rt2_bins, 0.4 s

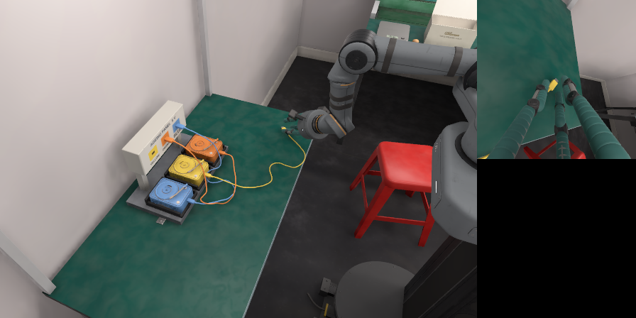R 576 -301 42, 62 -48 -62, 49 -38 79, 31. Camera 373 676 880, 27 -64 -72, -92 -39 -1

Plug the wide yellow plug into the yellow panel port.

0 131 124 116 128 128 120 201
